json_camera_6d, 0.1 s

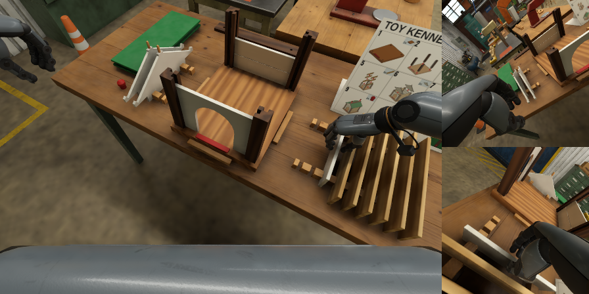R 350 -1 635, 9 54 83, -86 -38 34, 18, tips 16 30 124, 25 64 124, 6 64 125, -14 64 121. L -381 -161 443, 0 50 87, -42 79 -45, 22, tips 17 -27 124, 25 -66 125, 6 -66 124, -14 -66 121. Base. Head 0 60. Camera 614, 0 -50 -87
{"right": {"position": [0.350, -0.001, 0.635], "rotation": [-0.506, 0.747, -0.432, -0.858, -0.382, 0.344], "gripper": 0.018, "thumb": [0.016, 0.030, 0.124], "index": [0.025, 0.064, 0.124], "middle": [0.006, 0.064, 0.125], "ring": [-0.014, 0.064, 0.121]}, "left": {"position": [-0.381, -0.161, 0.443], "rotation": [0.908, 0.364, -0.207, -0.419, 0.787, -0.452], "gripper": 0.022, "thumb": [0.017, -0.027, 0.124], "index": [0.025, -0.066, 0.125], "middle": [0.006, -0.066, 0.124], "ring": [-0.014, -0.066, 0.121]}, "base": [0.000, 0.000, 0.000], "head": [0.001, 1.049]}

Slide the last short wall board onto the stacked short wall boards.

{"right": {"position": [0.351, 0.005, 0.642], "rotation": [-0.498, 0.751, -0.433, -0.862, -0.374, 0.341], "gripper": 0.018, "thumb": [0.016, 0.030, 0.124], "index": [0.025, 0.064, 0.124], "middle": [0.006, 0.064, 0.125], "ring": [-0.014, 0.064, 0.121]}, "left": {"position": [-0.382, -0.161, 0.443], "rotation": [0.908, 0.364, -0.207, -0.419, 0.787, -0.452], "gripper": 0.022, "thumb": [0.017, -0.027, 0.124], "index": [0.026, -0.066, 0.125], "middle": [0.006, -0.066, 0.124], "ring": [-0.015, -0.066, 0.121]}, "base": [0.000, 0.000, -0.001], "head": [0.001, 1.049]}
